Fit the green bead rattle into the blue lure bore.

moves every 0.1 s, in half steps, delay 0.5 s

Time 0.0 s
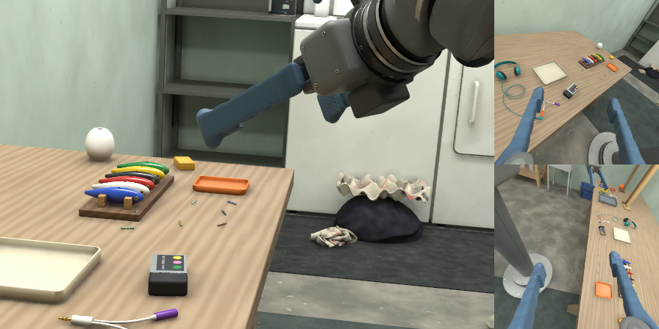C513 R548516581488561422407466487124e617529650 L507534435454551573581491558124e609462368

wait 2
L493498503502496501500
L484496507506492501500
L472492511511486502500
L461490514516480500500
L452486518521474501500
L443484522526470499500
L433482525531464500500
L427480528537460497500
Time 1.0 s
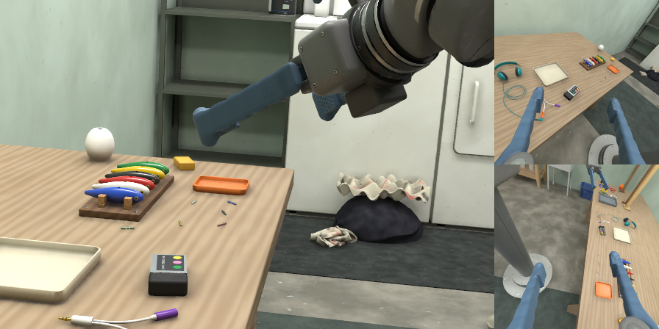C513 R548516581488561422407466487124e617529650 L505533436451549572579490560124e609463368

L423478531541456494500
L422480533544454489500
L421484539547452484500
L423488547549452480500e451588524
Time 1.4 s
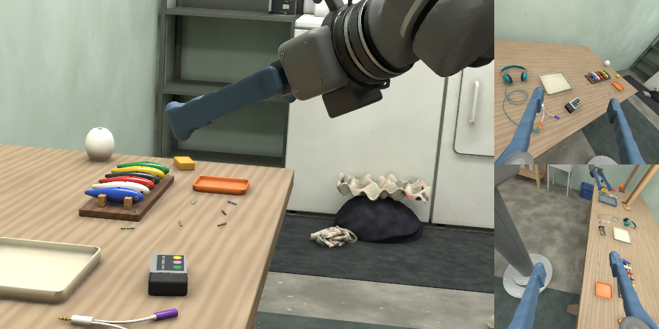C513 R548516581488562422407466487124e617529651 L497531439441540570569481570124e607469367

L431494557550454474500e444590532
L442502565549458469500e439590540
L453512570547460465500e433580546
L465528570537462462500
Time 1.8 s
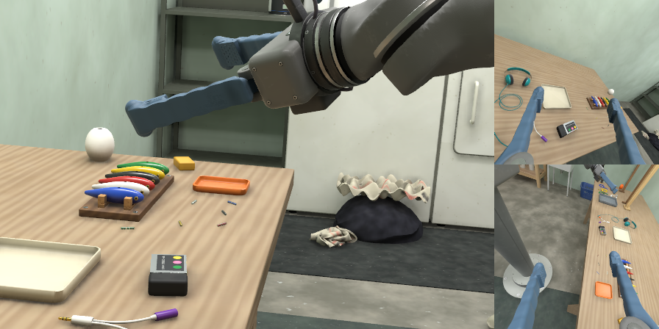C513 R548516581488562422407466487124e617529651 L484528444425527560548460578124e604483368

L479540567529464459500
L493548566520468456500e429544553
L502554567517470452500e424530557
L504554563517470445500e417516560
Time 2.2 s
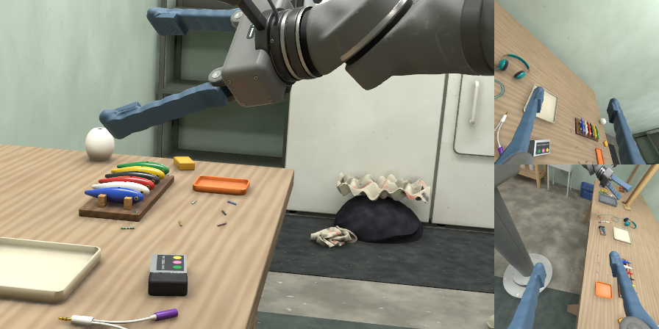C513 R548516581488562422407466487124e617529651 L472527454415524546518431570124e595498373

L502554559520470440500e412504564
L505546557517472438500e412488564
L513536557513476440500e415478563
L522522557508480444500e421468562
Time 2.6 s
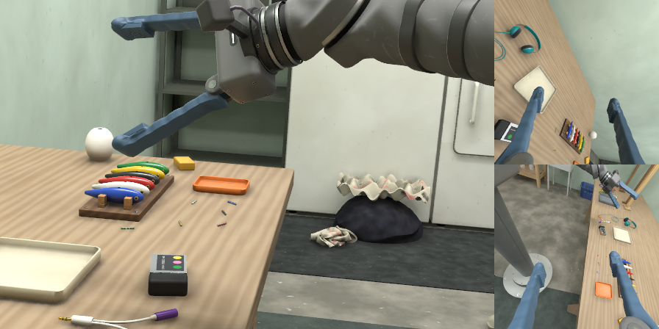C513 R548516581488562422407466487124e617529651 L468534466414539533485419557124e583509382

L528512554503484448500e427464559
L533502550500486453500e433460558
L534494544497490458500e442458554
L533486538494492464500
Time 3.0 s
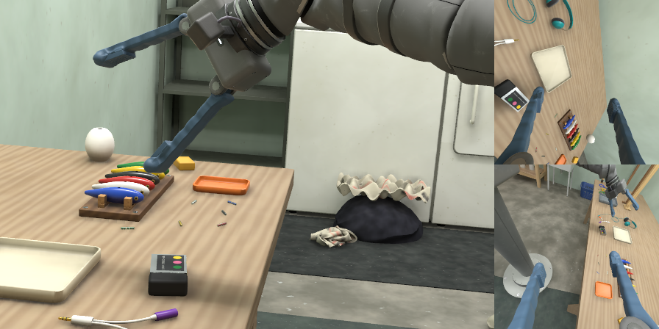C513 R548516581489562422407466487124e617529651 L469543477428564525448425542124e568511393

L530482532492494470500
L528482526491496476500
L524484519492496481500
L519484516495498485500
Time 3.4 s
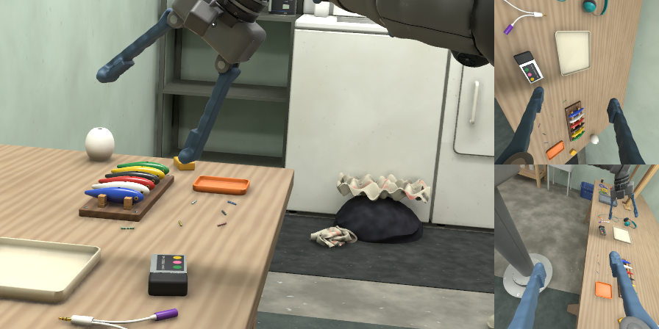C513 R548516581489562422407466487124e617529651 L474545486448583520424444534124e555505403

L513488510496498488500
hold
hold
hold
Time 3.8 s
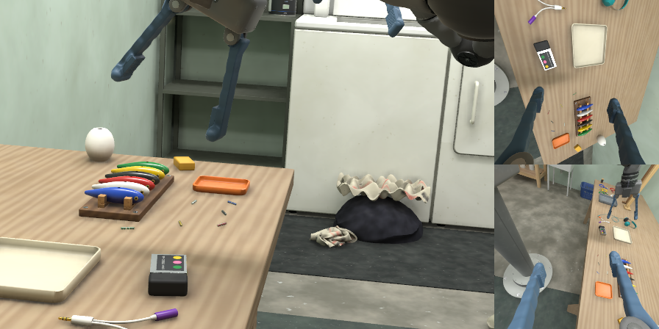C513 R548516581488562422407466487124e617529651 L479542492462591515415460533124e547499411

L498508508500500500460
L492518521500500500460
L484536539500500500460
L477550554500500500460
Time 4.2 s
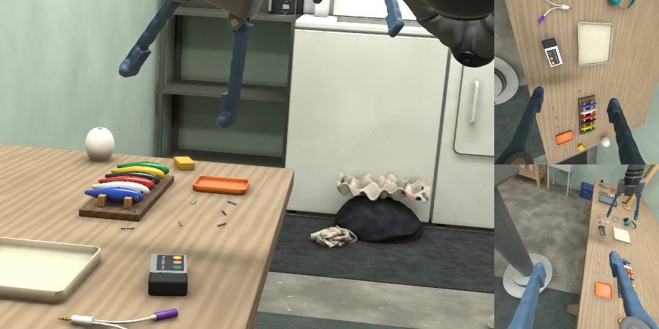C513 R548516581488562422407466487124e617529651 L481540494468594512412465533124e544495415

L470562569500500500460
L467572578499500502460
L467578578499500502460
L469580570501500503460
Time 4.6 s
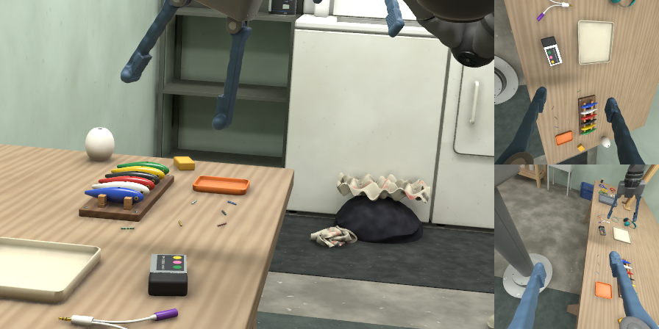C513 R548516581488562422407466487124e617529651 L481541495468594512412466533115e543496416

L475580557501500503469
L481578543
L489572531
L491564518
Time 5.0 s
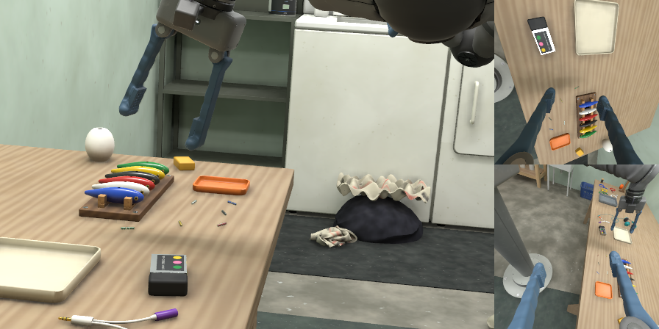C513 R548516581488562422407466487124e617529651 L476553508469594512412467533077e540501427

L496550511
L496534507
L500518504
hold
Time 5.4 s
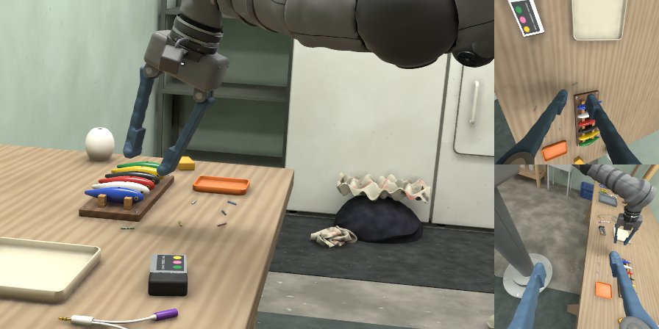C513 R548516581488562422407466487124e617529651 L471567517469594511412467533034e538508440

hold
hold
L488506504500500500478
L475512506
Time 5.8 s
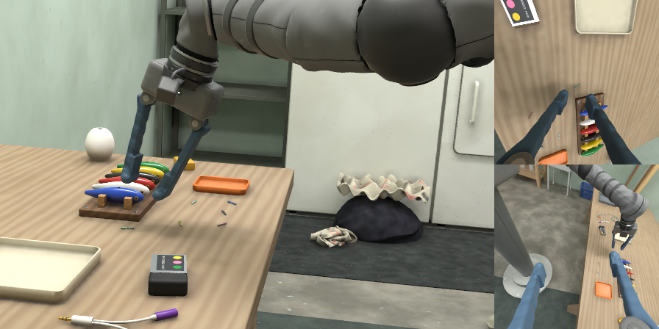C513 R548516581488562422407466487124e617529651 L470576520468594512412466533034e540513444

L458522512
L447528515
L442534519
L445536518
L461540511
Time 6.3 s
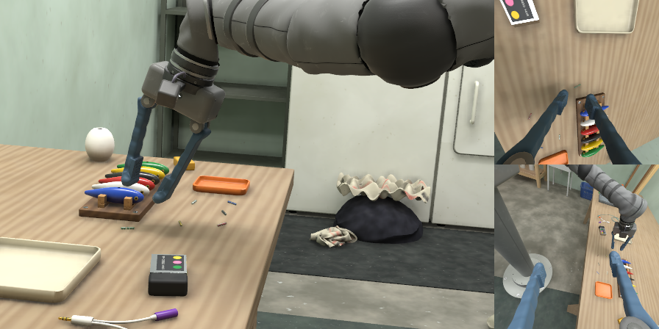C513 R548516581488561422407466487124e617529651 L470576520468594512412466533034e540513444

L475542506
L490538501
L497530501
L498520499
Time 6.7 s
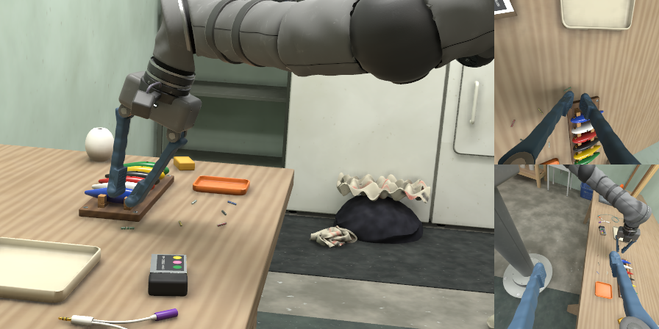C513 R548516581488562422407466487124e617529651 L462581522469594512412466533012e539513453

L500514500
hold
hold
L500512500
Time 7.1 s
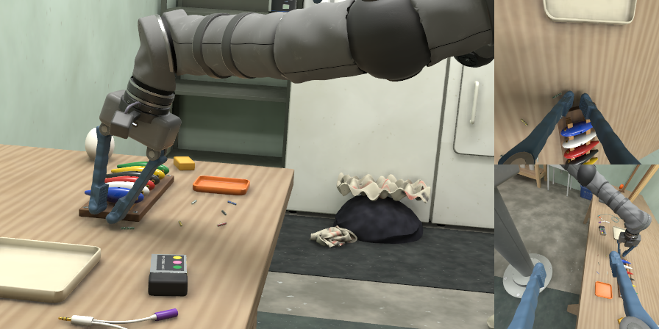C513 R548516581488562422407466487124e617529651 L456588524469594512412466533012e539514462

L500510500
L500506500
L503504499
L507502497
L512502496
L515502495
L517502494
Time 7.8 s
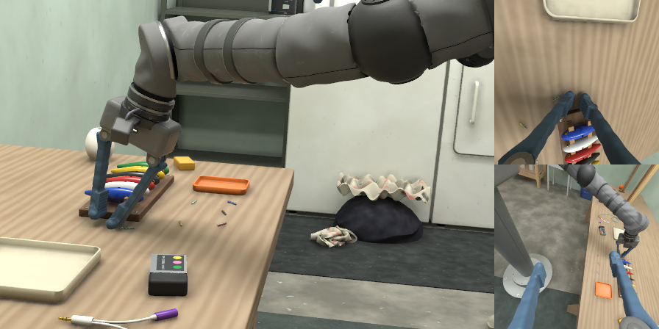C513 R548516581488561422407466487124e617529651 L456589524468594512412466533012e539515462

L517502494
L516502493
L515502495
L515502495
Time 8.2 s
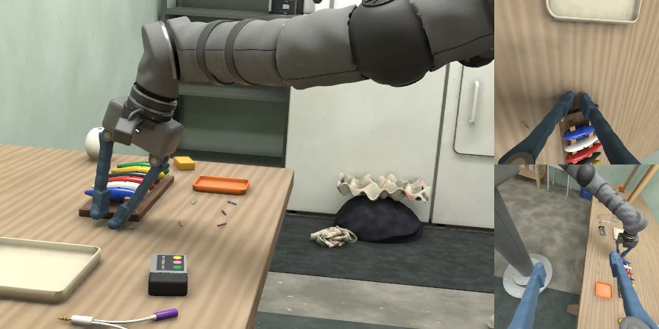C513 R548516581488561422407466487124e617529651 L457589523468594512412465533012e540515461

L516502493
L516502493
L516502493
L515502495
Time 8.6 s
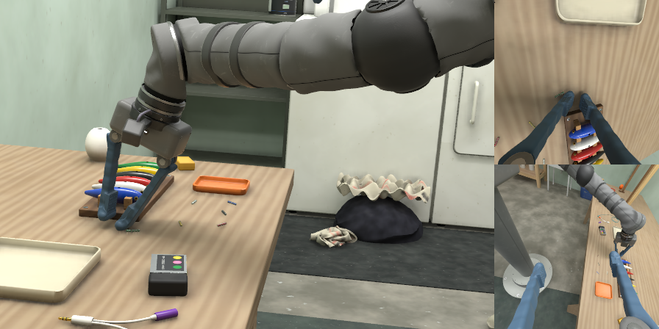C513 R548516581488561422407466487124e617529650 L460589522467594512412465533012e540516457

hold
L507502497
L503500499
L500498500
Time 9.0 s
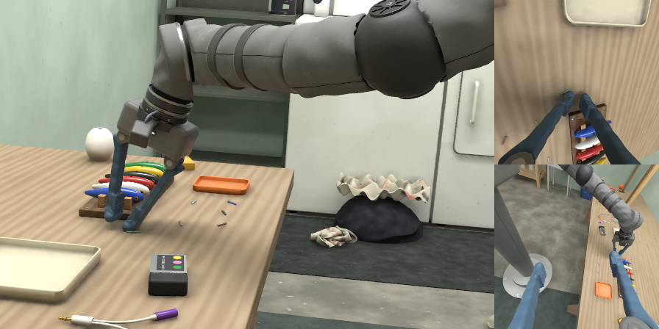C513 R548516581488561422407466487124e617529650 L462589522467594512412465533012e541517454

L497490501
L496482502
L497472501
L502468501499500497517
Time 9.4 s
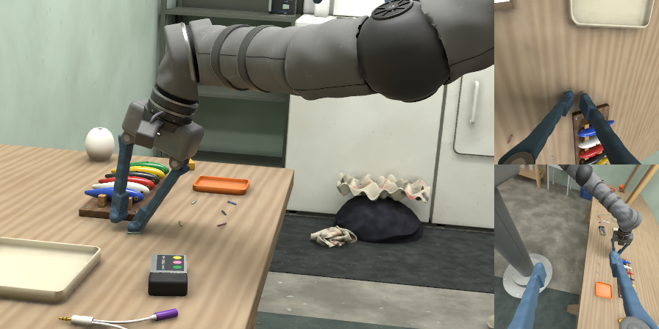C513 R548516581488561422407466487124e617529650 L464589521468594512412466533012e541518452

L508470498497500489500
L516476493492500479500
L524482491487500467500
L528480489486500461500
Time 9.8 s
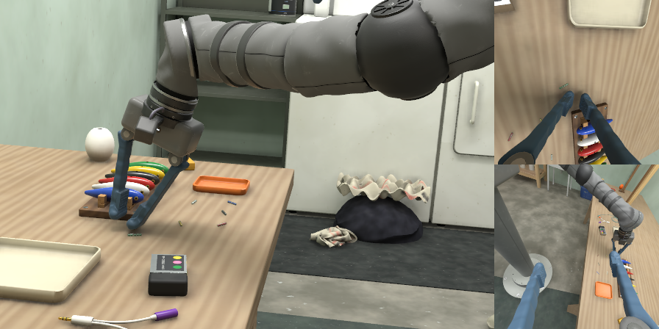C513 R548516581488561422407466487124e617529651 L464587521468594512412466533012e541517452

L530480490486500461500
L527480490487500467500
L517488494490500478500
hold
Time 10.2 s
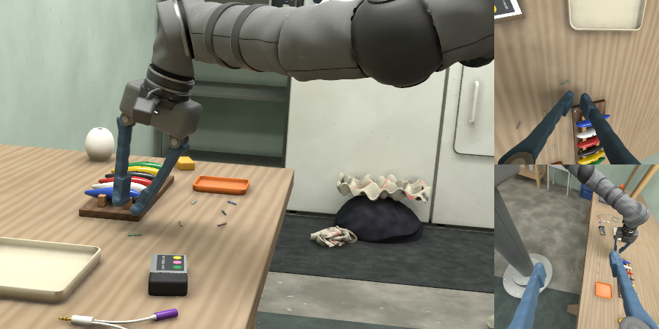C513 R548516581488562422407466487124e617529651 L466583520475596509410474534018e539514453

hold
hold
L500500500500500500500
L500500500500502500478
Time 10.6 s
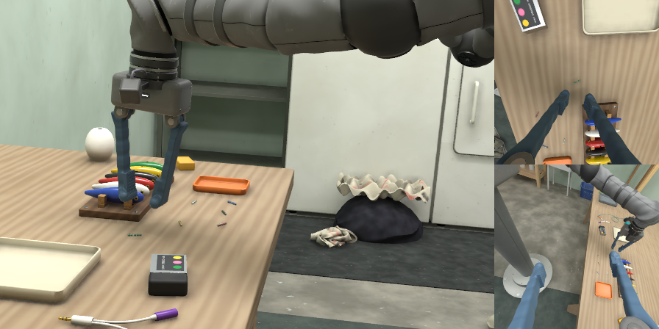C513 R548516581488562422407466487124e617529651 L471579518497600502406496535029e537508463

L498502499500508500500
L499502497500516500500
L498506496500528500500
L497506493500538500500
L495508492500546500500
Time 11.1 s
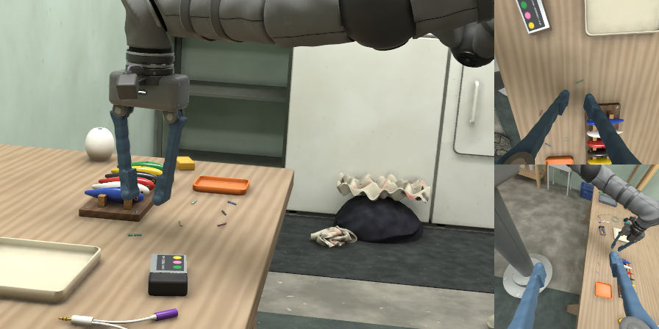C513 R548516581488562422407466487124e617529651 L471579518500600500406500535029e537507467

L495508492500548500500
L496508491500548500500e498496499
L496508491500546500500
L495508490500546500500
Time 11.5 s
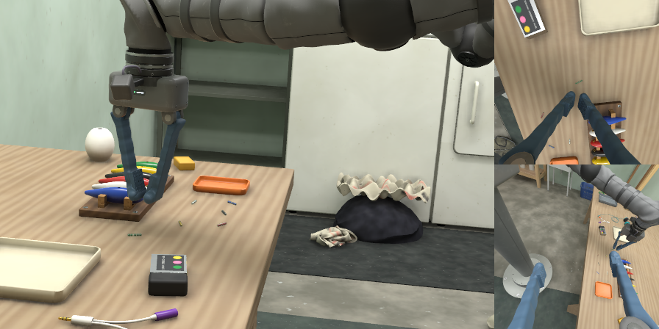C513 R548516581488561422407466487124e617529651 L471579518500600500409500541007e537507467

L495508492500546500500
L495508492500546500500
L497508493500546500500
L495510492500546500500
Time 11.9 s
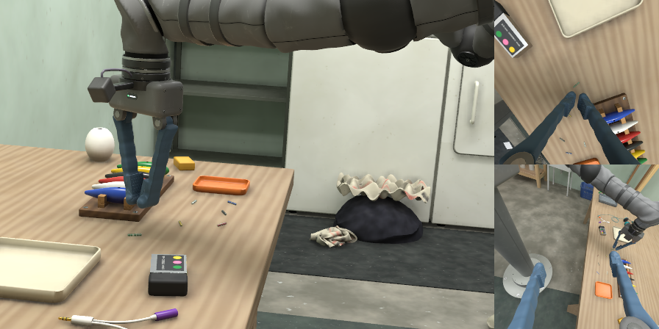C513 R548516581488561422407466487124e617529651 L470580517500600500423500564005e537507467

L495512492500544500500
L497520493500536500500
L498530496500524500500
L499536497500512500500
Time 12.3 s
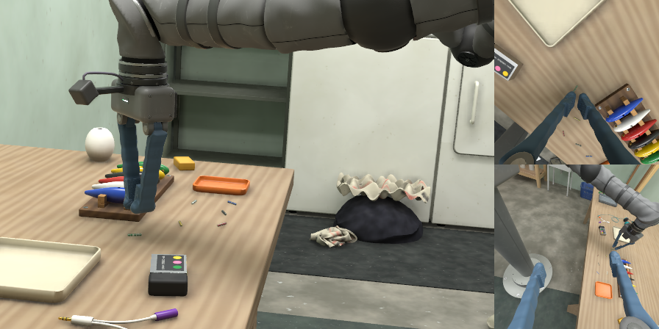C513 R548516581488561422407466487124e617529651 L469582515500600500447500585005e537507467

L498532499
L498524499
L500516500
hold
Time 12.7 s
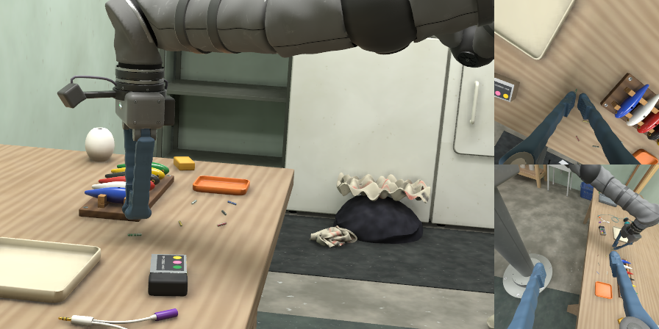C513 R548516581488561422407466487124e617529651 L469584514500600500472500596005e537508468

L500504500
hold
hold
hold
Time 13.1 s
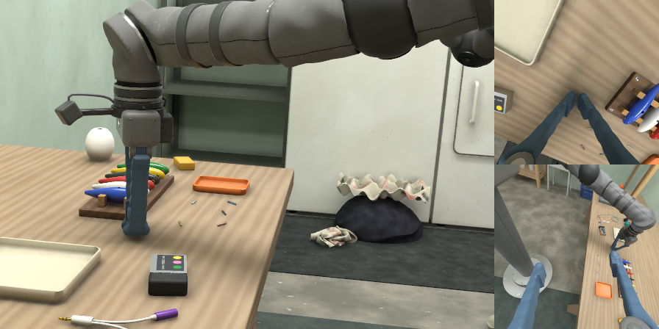C513 R548516581488562422407466487124e617529651 L468590513501600500477500597005e538509471

L500502500500486500500
L500502500500472500500
L500502500500460500500
L501502498500456500500
L501502498500452500500
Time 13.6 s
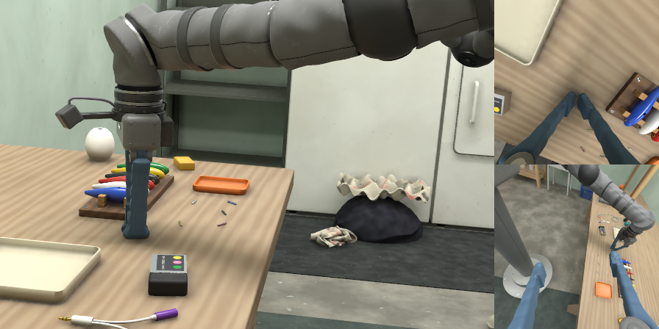C513 R548516581488562422407466487124e617529651 L468591513500600500477500597005e538510471

L501502498500452500500
L500502500500452500500
L502502501500454500500
L502502501500454500500
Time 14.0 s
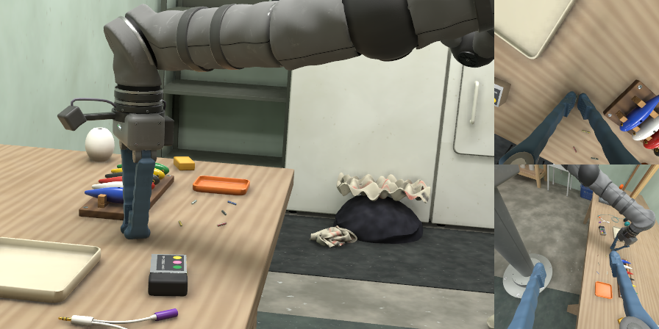C513 R548516581488561422407466487124e617529651 L468591514500600500461500592005e538510471

L502502501500454500500
L500502500500452500500
L499502502500452500500e497494501
L499502502500452500500
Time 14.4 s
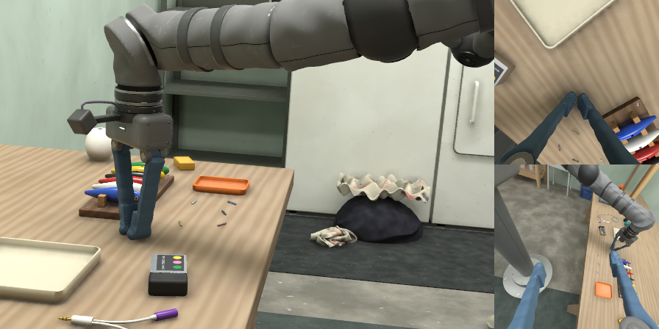C513 R548516581488561422407466487124e617529651 L468591513500600500436500577005e538510470

L500502500500454500500
L501502498500454500500
L500502500500454500500
L500502500500452500500
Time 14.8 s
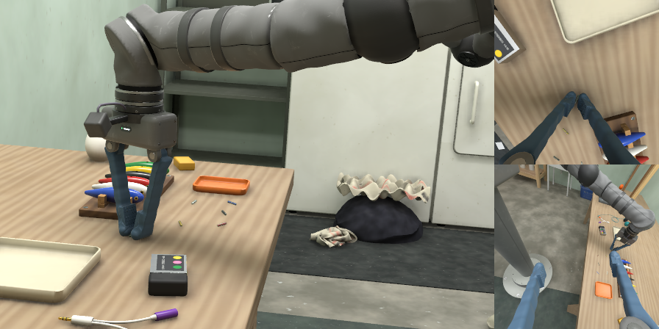C513 R548516581488561422407466487124e617529651 L469591513500600500417500556005e538510470

L500502500500452500500
L500504500500454500500
L501504498500454500500
L501504498500454500500
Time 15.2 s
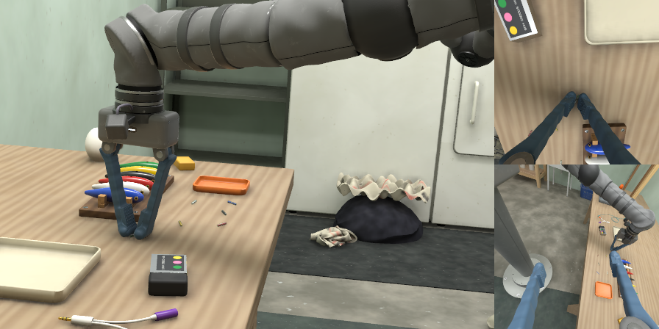C513 R548516581488561422407466487124e617529651 L468591514500600500405500530005e538510470

L501504498500458500500
L501504498500478500500
L501504498501504498500
L501504498501526498500
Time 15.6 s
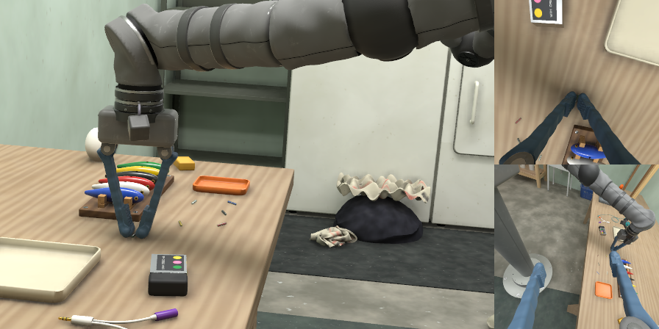C513 R548516581488561422407466487124e617529651 L468590514500600500400500502004e538510470

L501504498500540500500
L500504500500546500500
L503502499500546500500
L505502499498532499500
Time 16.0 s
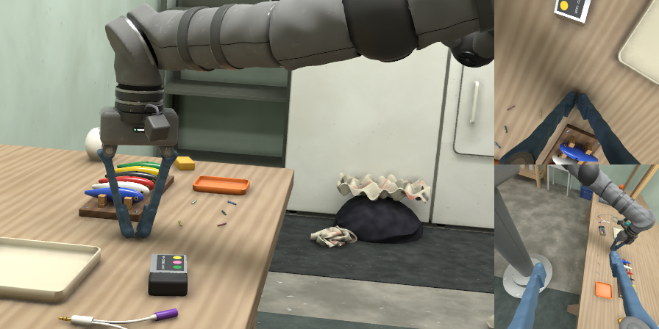C513 R548516581488561422407466487124e617529651 L468590514499600500402499481004e538510470

L514502497
L526502495500506500500e499512455
L538502495
L546502493
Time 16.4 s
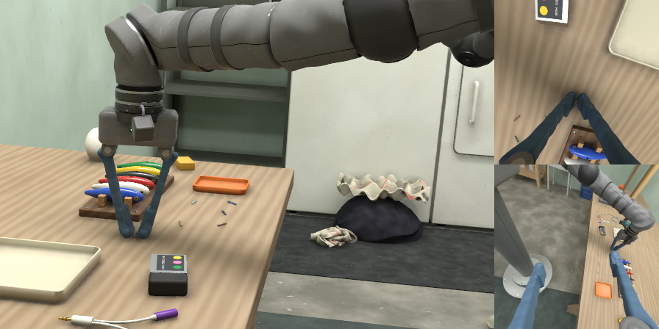C513 R548516581488561422407466487124e617529651 L469591514500600500400500504005e538510470

L554502492
L554502492
L549502492
L538502495
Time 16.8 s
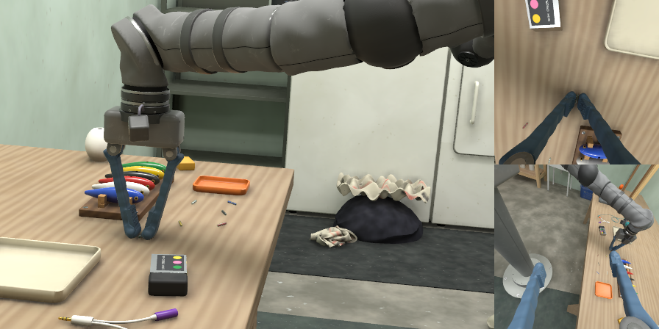C513 R548516581488561422407466487124e617529651 L471591513500600500401500514005e538511467

L528502496
hold
hold
hold
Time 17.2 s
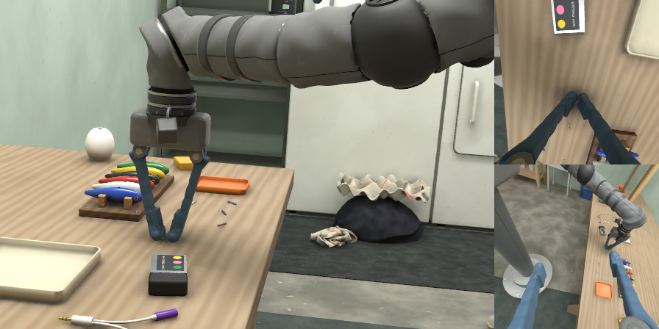C513 R548516581488561422407466487124e617529651 L480591512499600500401499514005e539515455

hold
L504502498
L509502496500502500500
L522502495500504500500
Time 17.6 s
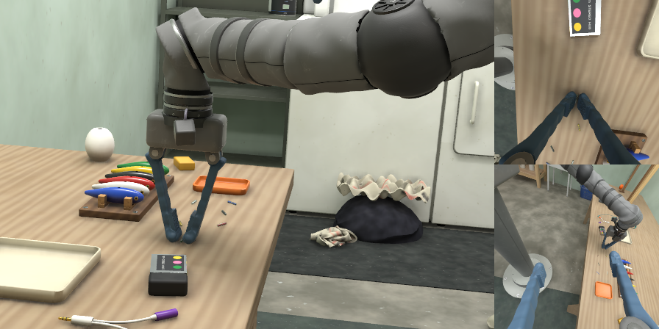C513 R548516581488561422407466487124e617529650 L485591511500600500401500514005e541517450

L532502494
L542502492
L549502492
L552502491
L553504490
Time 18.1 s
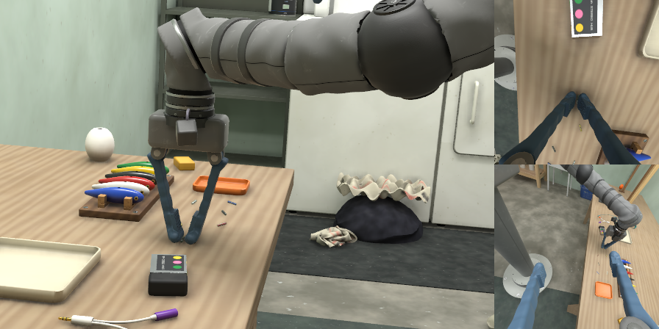C513 R548516581488561422407466487124e617529651 L486591511500600500401500515004e541517449

L553504490
L552502491
L552502491
L546502493
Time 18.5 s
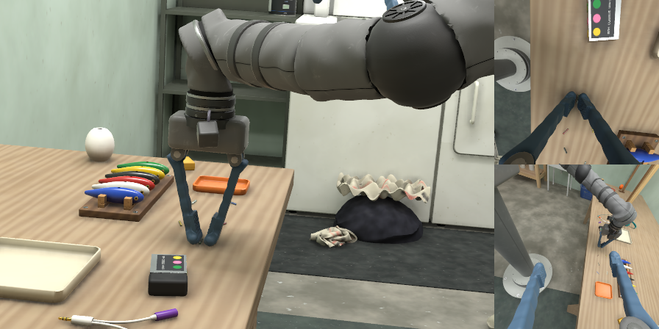C513 R548516581488561422407466487124e617529651 L493590510499600500401499516005e542518443

L538502495
L526502495
L515502498
hold
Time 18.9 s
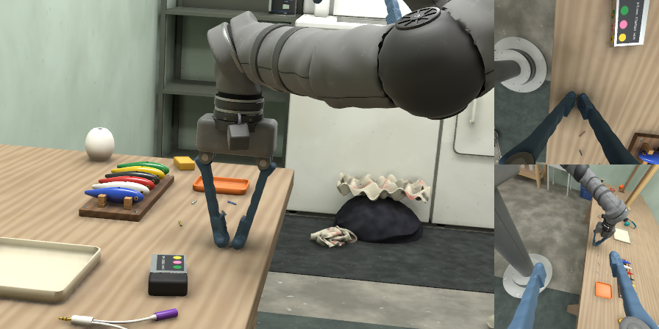C513 R548516581488561422407466487124e617529651 L502591508499600500401499516005e544519437

hold
hold
L503502499
L507502500
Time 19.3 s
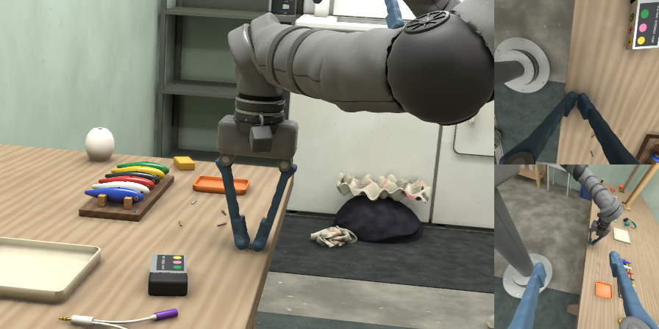C513 R548516581488561422407466487124e617529651 L508591507500600500401500516005e546520433

L512502500500498500500
L513502498
L513502498500498500500
L513504498500498500500
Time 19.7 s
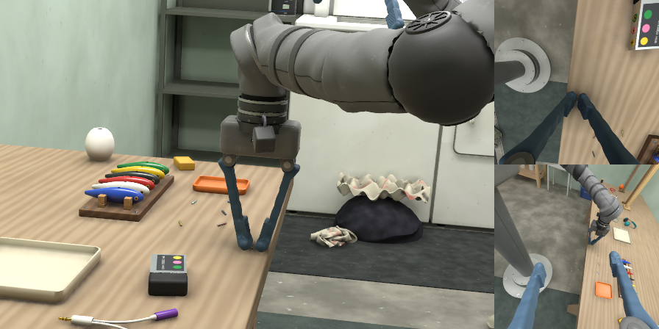C513 R548516581488561422407466487124e617529651 L509591507500600500401500516005e546520432

L510504499499498502500
L507504500500500504500
L505504499500500507500
L503502499502500508500
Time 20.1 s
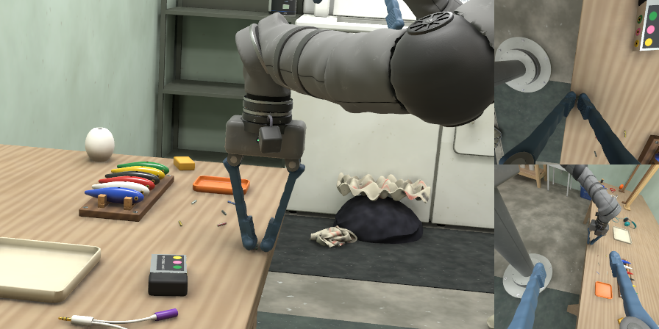C513 R548516581488561422407466487124e617529651 L511590507500600500401500515005e546520431

L503504499501500510500
L503504499502500513500
L503504499501500514500
L502504501502500515500
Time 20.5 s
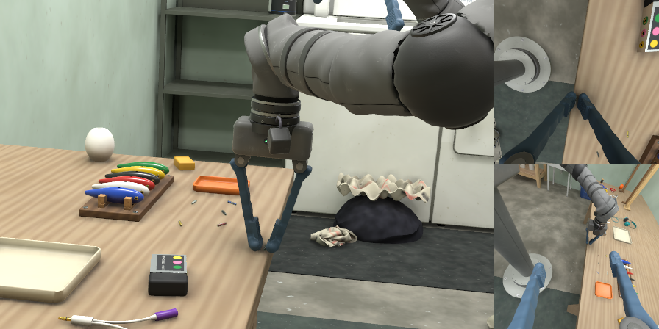C513 R548516581488561422407466487124e617529651 L512591507498600500401498515005e547520430

L500504500502500515500
L500504500503500518500
L500504500503500518500
L500504500502500520500
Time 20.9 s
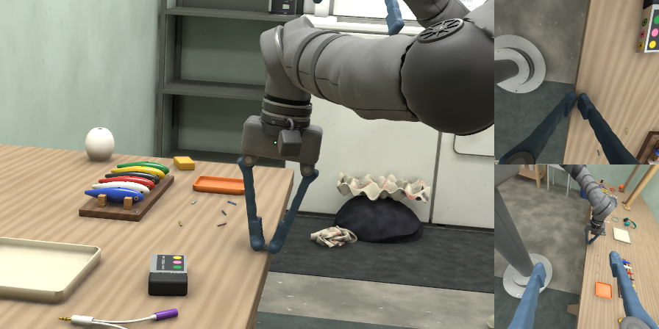C513 R548516581488561422407466487124e617529651 L513591507491600501401491515005e548521428

L498504499502500520500
L498504499503500518500
L497504501503500518500
L497504501501500517500
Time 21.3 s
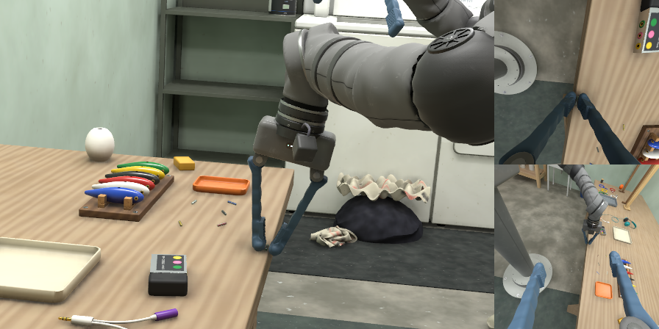C513 R548516581488561422407466487124e617529651 L513591506480598503403480514005e550523425

L497504501502500515500
L498502499503500511500
L498502496
L496502491501500503500
